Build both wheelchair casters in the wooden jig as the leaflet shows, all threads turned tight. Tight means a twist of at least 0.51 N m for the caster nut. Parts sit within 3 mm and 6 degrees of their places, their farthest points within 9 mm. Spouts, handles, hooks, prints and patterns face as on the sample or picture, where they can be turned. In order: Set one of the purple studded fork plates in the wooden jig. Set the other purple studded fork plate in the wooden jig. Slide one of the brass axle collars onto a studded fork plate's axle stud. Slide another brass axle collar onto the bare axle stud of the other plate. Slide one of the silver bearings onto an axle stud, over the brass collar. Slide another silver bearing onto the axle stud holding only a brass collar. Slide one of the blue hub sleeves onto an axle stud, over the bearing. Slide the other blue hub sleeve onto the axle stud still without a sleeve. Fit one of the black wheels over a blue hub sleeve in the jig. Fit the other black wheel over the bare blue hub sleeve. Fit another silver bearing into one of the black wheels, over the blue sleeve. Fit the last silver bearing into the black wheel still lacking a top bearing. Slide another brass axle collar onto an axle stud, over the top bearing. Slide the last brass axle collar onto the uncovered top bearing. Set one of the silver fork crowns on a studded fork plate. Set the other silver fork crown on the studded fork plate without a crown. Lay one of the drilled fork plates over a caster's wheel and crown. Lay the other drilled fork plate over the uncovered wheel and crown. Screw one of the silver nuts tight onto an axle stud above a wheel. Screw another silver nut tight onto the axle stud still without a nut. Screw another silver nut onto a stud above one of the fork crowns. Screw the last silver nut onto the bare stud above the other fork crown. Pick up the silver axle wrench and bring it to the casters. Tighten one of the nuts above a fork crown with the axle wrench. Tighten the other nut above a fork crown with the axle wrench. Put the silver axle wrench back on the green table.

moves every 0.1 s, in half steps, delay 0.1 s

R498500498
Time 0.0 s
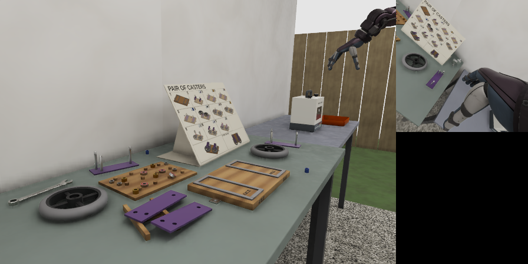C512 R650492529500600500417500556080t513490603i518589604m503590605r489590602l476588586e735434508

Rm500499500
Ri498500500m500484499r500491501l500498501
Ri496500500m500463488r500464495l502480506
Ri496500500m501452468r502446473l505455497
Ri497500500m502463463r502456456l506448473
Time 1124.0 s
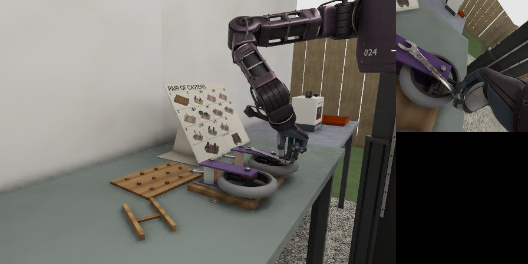C512 R565556425500600500579500561013t513526605i520551605m505551605r492534554l482533549e537471458

Rt502521493r500500498l500500498
Rr500500498l501500498
Rr500500498
hold
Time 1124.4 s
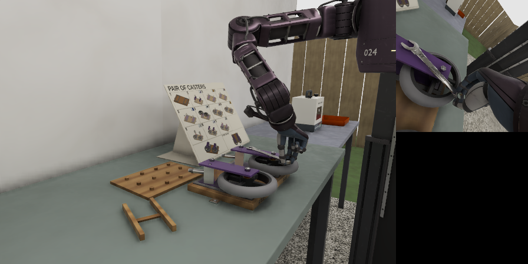C512 R565556425500600500579500561012t513526605i519551605m506551605r492534552l483533547e537471458

Rr500500498l500500498
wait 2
R500498496m498488495r499500498l500501499
R495498494500504500500
R491498493500508500500
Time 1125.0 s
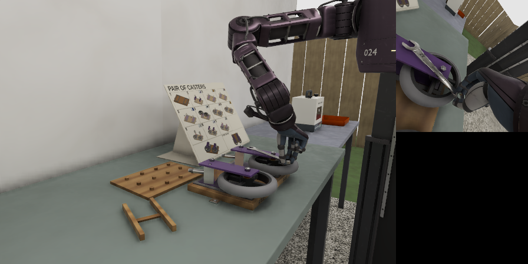C512 R565556425500600500579500561012t513526605i519551605m506551605r492534550l483533544e537471458

R487498491500510500500
R485498489502510500500t501520493m501489495r500501499l500501499
R483496487502512500500
R481490486502514500500
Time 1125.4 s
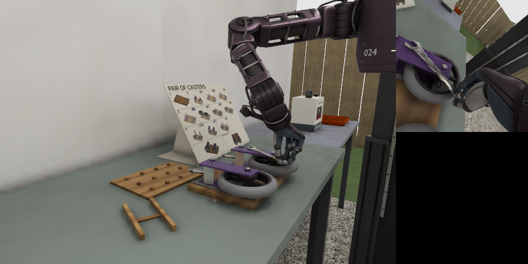C512 R562556424500600500583500556012t514526605i519551605m504550606r491534548l482534544e537472458

R477486486500516500500
R471486487500520498500
R467488487502522498500t500520493r500501499e499492506
R465490485502526498500e500496502
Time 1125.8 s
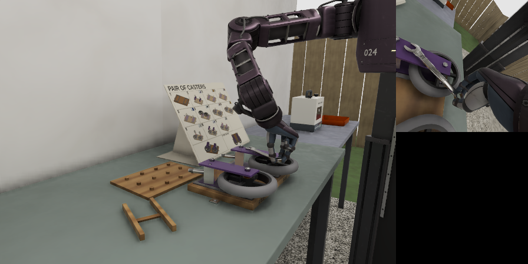C512 R557554421501600501589499546012t514526605i519551605m506550606r492534548l482535543e537472460

R460490481500528500500e500500504
R459494486500528500500e501504508
R457496490500528500500e501506508
R459498494500528500500e501506508
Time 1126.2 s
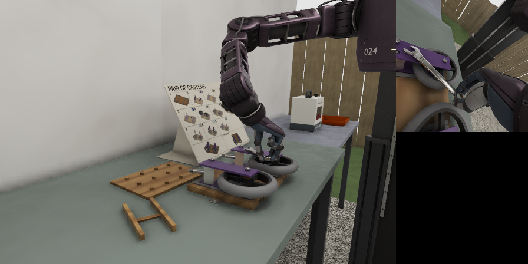C512 R548552418503600501596497528012t514526605i519551605m506550605r492535547l482535543e537471460

R461500495500528502500e498506504
R466500497500524502500
R470498499500520500500
R480498504500514500500
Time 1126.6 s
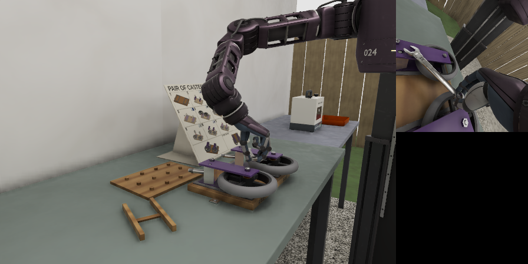C512 R540552417503600500600497509012t514526605i519551605m506550605r492535547l482535543e537473462

R490498505500508502500
hold
R500498500
hold
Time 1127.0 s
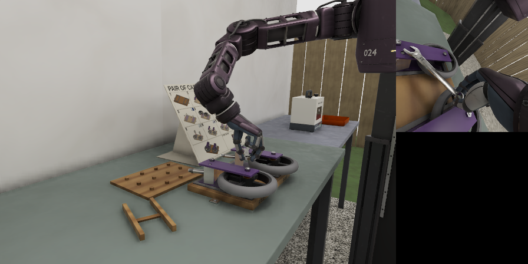C512 R537552418502600500600498502012t514526605i519551605m506550605r492535547l482535543e537473463

Rt499520493i500492498m499488495r500501500
hold
R506500499
R510500501502496498500
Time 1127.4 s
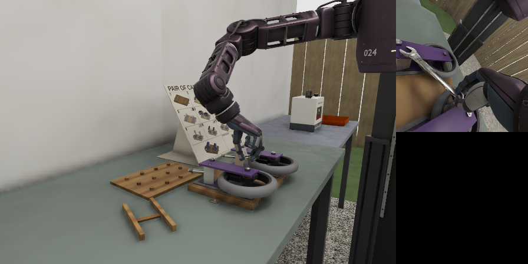C512 R536552418502600500600498502012t513526605i521551605m506551606r492536547l482535543e537473463

R516500503502490498500i498493497m499487493
R522498504500484498500
R524498504500484500500
R521498506500486500500
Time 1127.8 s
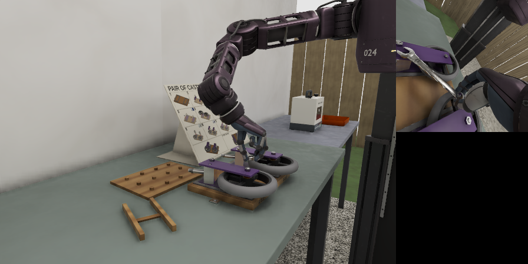C512 R540552419504600500599496510012t512526605i520551605m506551605r492536547l482535543e537473463

R514498505500490500500
R509498505
R502500504
hold
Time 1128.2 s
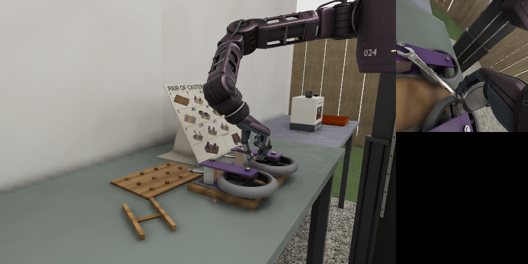C512 R542552420504600501599496515012t512526605i520551605m506551605r492536547l482535543e537473463

Rt502520493i499494498
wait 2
R506498499
R508498499
R512498501500498502500
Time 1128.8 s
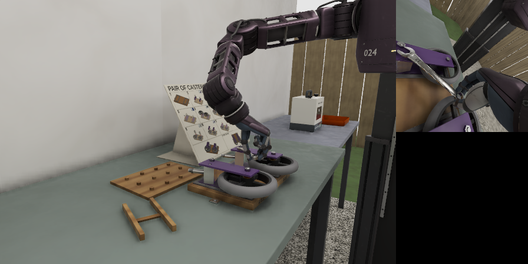C512 R542552420504600501599496515012t512526605i520551605m506551605r492536547l482535543e537473464

R516498501500494502500
R518498502500494500500e497492494
R520498502500494500500e497492494
R516498503500494500500
